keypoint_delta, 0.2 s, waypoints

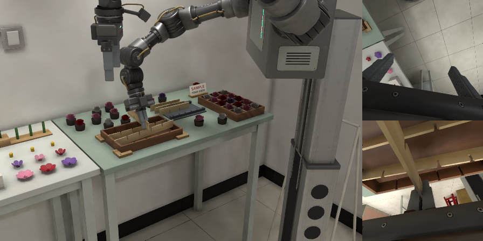R -139 663 1449, 27 89 -36, 81 0 59, 2. L -170 285 967, 0 100 0, 2 0 -100, 110. Base. Camera 738, 0 40 92, 100 -1 0

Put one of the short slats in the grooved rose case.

R577499556505500502498500497 L500500498 B500500501
